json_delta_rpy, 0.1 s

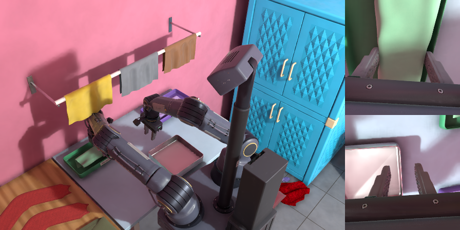R 471 -23 172, 14 0 -99, 99 2 14, 39. L 653 163 59, 2 0 -100, -100 -2 -2, 72. Base. Camera -489 762 1351, 55 -53 -65, -69 -73 2

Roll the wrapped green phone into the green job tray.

{"left": {"position": {"x": 3.9, "y": 0.4, "z": -4.2}, "grip": 0.60}}
